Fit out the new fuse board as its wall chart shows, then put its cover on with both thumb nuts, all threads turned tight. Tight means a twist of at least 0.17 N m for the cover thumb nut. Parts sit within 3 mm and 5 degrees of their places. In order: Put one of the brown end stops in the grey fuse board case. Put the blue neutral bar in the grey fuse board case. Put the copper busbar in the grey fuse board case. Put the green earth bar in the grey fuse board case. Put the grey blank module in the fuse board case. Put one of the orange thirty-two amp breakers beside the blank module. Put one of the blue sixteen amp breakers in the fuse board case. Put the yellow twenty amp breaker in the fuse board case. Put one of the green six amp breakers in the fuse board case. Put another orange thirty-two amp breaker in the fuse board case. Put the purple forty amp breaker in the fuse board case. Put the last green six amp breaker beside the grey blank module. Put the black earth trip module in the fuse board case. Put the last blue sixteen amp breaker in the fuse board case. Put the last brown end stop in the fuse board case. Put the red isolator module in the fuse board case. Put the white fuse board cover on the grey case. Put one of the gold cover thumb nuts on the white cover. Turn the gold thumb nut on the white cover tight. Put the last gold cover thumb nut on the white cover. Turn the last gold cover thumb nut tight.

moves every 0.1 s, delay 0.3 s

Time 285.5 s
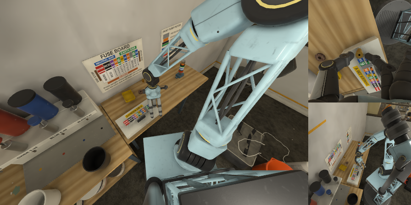C556 R498662357500600501522501402031t500472676i530625657m500526678r470625657e553505305

Rm500495500
Rt500506500m500495500
R500500500500502500500t500501500m500495500
R500500500499507500500m500495500
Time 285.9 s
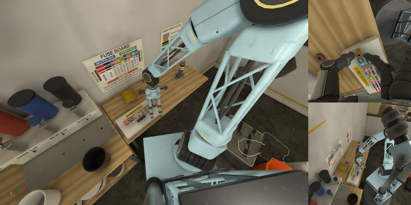C556 R497663356500600501521501402024t500475676i530625657m500523678r470625657e553506305

R500500499499523500500t500504499m500497499
R500501500500538500500t500508497i500496503m500492496r500496504
R500501500500546500500t500512496i500493506m500487494r500493506
R500500500500548500500t500512496i500493506m500486495r500493506
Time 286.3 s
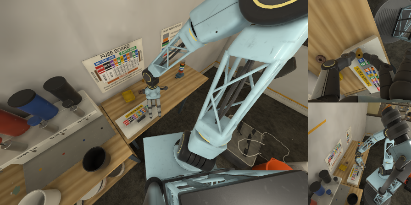C556 R497663357500600500514500401020t500476677i530625657m500519679r470625657e553506305

R500500500500548500500i500492506m500487495r500492506
R500500499500547500500i500492506r500492506
R500500499499545500500i500492506r500492506
R500500499499545500500i500492505r500492505
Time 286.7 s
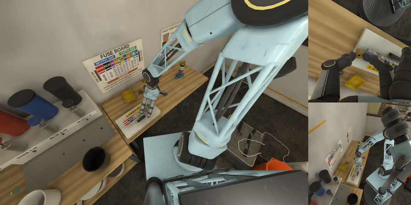C557 R497663357500600500450500413017t500478676i530618663m500518678r470618662e548505303

R500500499500546500500i500492505r500492505
R500500499500546500500i500492505r500492505
R500500499500545500500i500492504r500492505
R500500500499546500500
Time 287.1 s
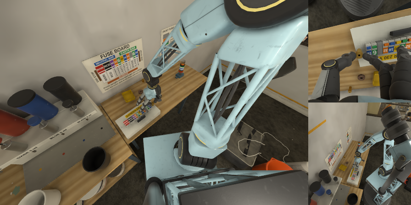C557 R497663357500600500407500462017t500478676i530608670m500518678r470608669e544504300

R500500499499546500500
R500501499499546500500i500495502r500499500
R500500499500545500500
R500500499500545500500
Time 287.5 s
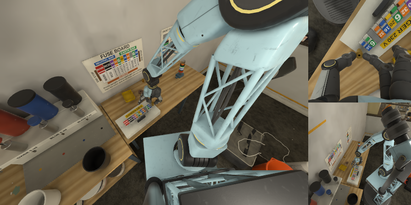C556 R497663357500600500404500528017t500478676i530599674m500518678r470600675e542504299

R500500499500546500500m500486495r500497501
R500500500500546500500
R500500500500545500500
R500500500500545500500r500497501
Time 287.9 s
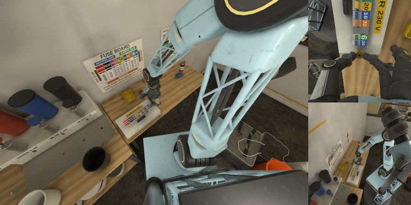C556 R498663357500600500441499581017t500479676i530595676m500519678r470599674e540504298

R500500500499545500500
R500500500499544500500
R500500500500544500500
R500500500500544500500
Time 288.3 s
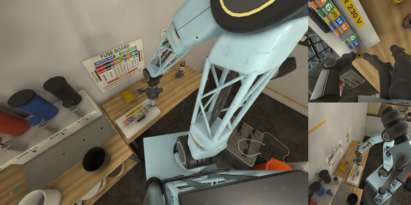C556 R498663357500600501502499600017t500479676i530595676m500519678r470595676e538503296

R500500500500544500500
R500501500500543500500
R500500500500543499500
R500500500500544499500
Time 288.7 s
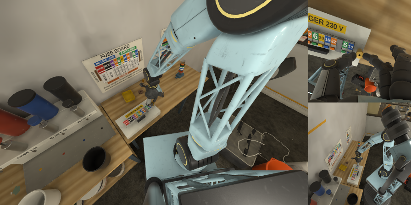C556 R498663357499600500561500579017t500479676i530595676m500519678r470594676e536503296

R500501500500544500500
R501500500500544500500
R501500500500544500500
R500501500500544500500
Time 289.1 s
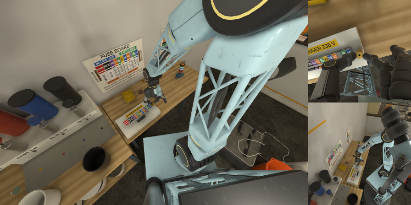C556 R498663357500600500596500528017t500479676i530595676m500519678r470594676e535503295

R500500500500543500500
R501500500500532500500
R501500500500516499500
hold
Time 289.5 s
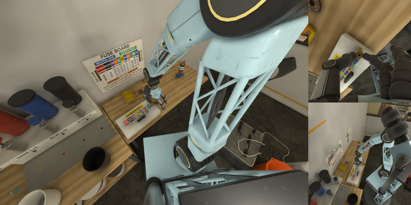C556 R498663357499600500594501465017t500479676i530595676m500519678r470594676e533503294

hold
Rt500509497m500487495
R501498500t500504499m500494498
R501496500500496500500t500500499m500500501
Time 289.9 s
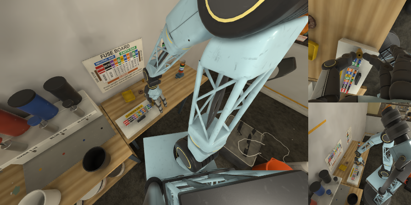C556 R498663357500600500584500446017t500479676i530595676m500518678r470594676e533503294

R501496500500482500500t500499500m500501500
R500497500500467500500m500502500
R499498500500458500500t500498501i500502499m500503500r500502499
R500498500500457500500t500495500i500515492m500506500r500515492
R500500500500457500500t500494500i500517491m500506500r500520489
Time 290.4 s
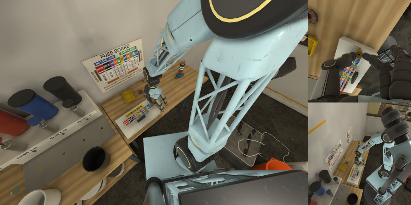C556 R498661357500600500592500460017t500478676i530595676m500518678r470594676e533503293

R500500501500456500500i500516490m500505500r500520488
R500500500500455500500i500515489r500516489
R500500500500455500500i500513490r500511491
R500500500500455500500i500509493r500507494e506500504
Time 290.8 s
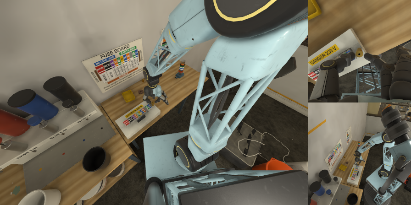C556 R498661357500600500598500521027t500474676i530609669m500524678r470610668e534503293

R500500500500456500500i500505496
R501500500500456500500
R500500500499455501500r500501499
R499500500499455500500i500501499
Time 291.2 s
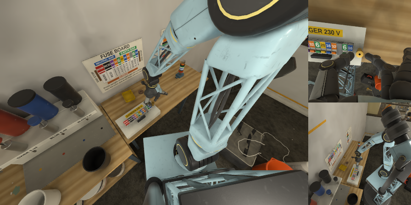C556 R498661357500600501565499576031t500472676i530622659m500526678r470623658e536503294

R500500500500455500500
R499500500500455500500
R500499500500456500500
R500500500500456500500
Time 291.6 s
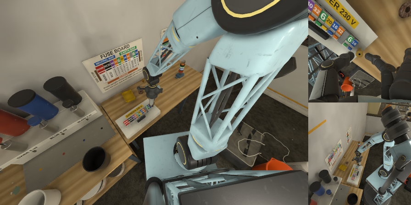C557 R497661357500600500506500600031t500472676i530624657m500526678r470624657e537503295

R500500499500455501500
R500500500500455501500
R500500501500456500500
R500500500500456500500
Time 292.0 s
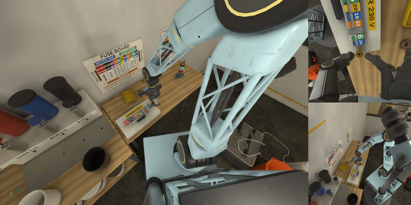C556 R497661357500600500445500583031t500472676i530625657m500526678r470624657e539503296

R500500499500455500500
R501499499500455500500
R500499500500455500500
R499500500500456500500
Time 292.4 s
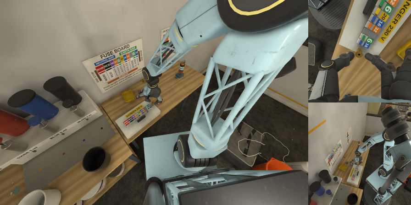C556 R497661357500600500406500533031t500472676i530625657m500526678r470624657e540503296

R500500500500456500500
R501500499500455500500
R501500499500455500500
R500500500500455500500
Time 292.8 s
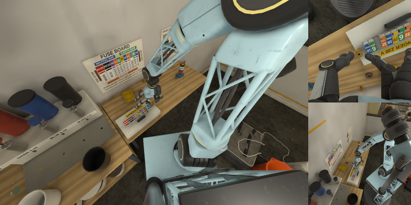C556 R497661357500600500405500470031t500472676i530625657m500526678r470624657e542503297

R500500500500456500500
R500502500500455501500
R501503500500454501500
R501503500500467500500
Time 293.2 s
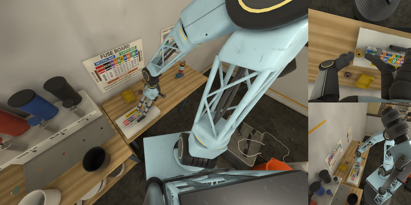C556 R497661357500600500443500418031t500472676i530625657m500526678r470624657e544504298

R500501500500485500500
hold
hold
R500502500t500501500
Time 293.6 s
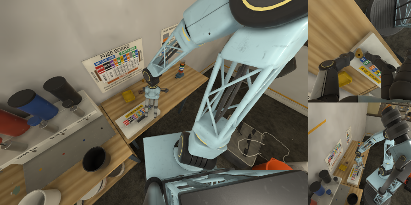C556 R497662356500600500493500400031t500472676i530625657m500526678r470624657e546504300

R500504500t500505500m500496500
Rm500495500
R500501500t500505500
R500500499500502500500t500500499m500495500
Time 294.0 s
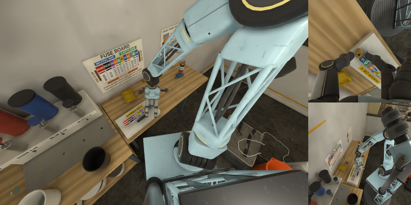C556 R497663357500600500494500400030t500472676i530625657m500526678r470624657e546504301

R500500499500507500500t500499499m500495500
R500500499500522500500m500495500
R500500500500537500500t500504499i500499501m500498499
R500500501500544500500t500508498i500495504m500493497r500495504
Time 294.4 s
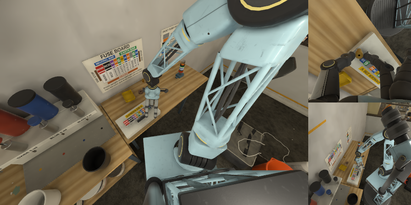C556 R497663356500600500491500400022t500475676i530625657m500520678r470624657e546505302

R500500501500546500500t500511497i500493506m500488495r500493506
R500500500500546499500t500510497i500492506m500488495r500492506
R500500500500546499500i500492506m500487495r500492506
R500500500500546500500i500492506r500492506
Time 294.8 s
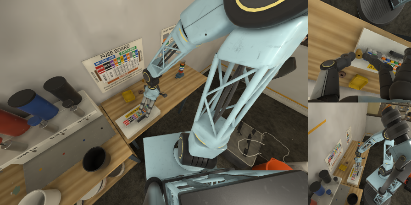C556 R497663357499600500443500418018t500477675i530622659m500518678r470622659e544504300

R500500500500546500500i500492505r500492505
R500500500500545500500i500492505r500492505
R500500500500545500500i500492505r500492505
R500500500500546500500i500492505r500492505
